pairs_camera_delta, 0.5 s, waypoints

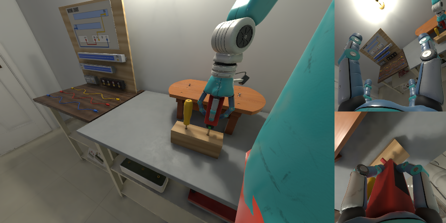R 154 8 375, 1 86 52, -45 47 -76, 35, tips 0 -24 123, 24 0 122, 0 25 122, -25 0 123. L -511 -127 -200, 36 -43 83, 93 15 -33, 126, tips 0 73 123, 73 0 123, 0 -73 123, -73 0 123. Base. Head -49 31. Camera 366, 0 -85 -52

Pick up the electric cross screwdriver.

R: position x=+0 y=-76 z=-46 rotation rx=+0.0 ry=-0.1 rz=+0.1 grip=-15 thumb thumb_x=+0 thumb_y=+23 thumb_z=-13 index index_x=-32 index_y=+0 index_z=-20 middle middle_x=+0 middle_y=-33 middle_z=-20 ring ring_x=+33 ring_y=+0 ring_z=-20 | L: position x=+1 y=+0 z=-1 rotation rx=+0.1 ry=+0.0 rz=+0.1 | base forward=+0 left=+0 turn_left=+0.0
